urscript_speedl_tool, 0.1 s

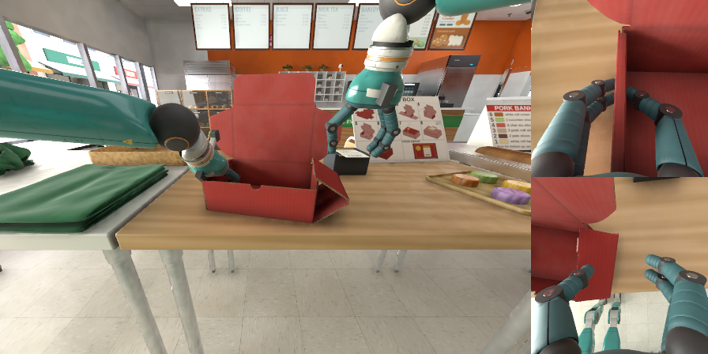R 189 84 376, 0 95 31, 100 1 -2, 72, tips 0 -45 146, 12 44 147, -12 44 147. L -115 197 452, 11 70 70, 98 5 -21, 8, tips 0 16 146, 12 -10 147, -12 -9 147. Base. Head 0 22. Camera 227, 0 38 93, 100 0 0

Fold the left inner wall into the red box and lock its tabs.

speedl(in_tool([0.000, 0.000, 0.000, 0.00, 0.00, 0.00]), a=5) # right
rq_move(108) # right
set_thumb([0.000, 0.000, 0.000]) # right
set_index([0.000, 0.000, 0.000]) # right
set_middle([0.000, 0.000, 0.000]) # right
speedl(in_tool([-0.010, -0.004, -0.004, 0.05, 0.00, -0.04]), a=5) # left
rq_move(255) # left
set_thumb([0.000, -0.057, -0.019]) # left
set_index([0.000, 0.035, -0.019]) # left
set_middle([0.000, 0.038, -0.018]) # left
set_base([0.000, 0.000, 0.00])
set_head([0.00, 0.00])
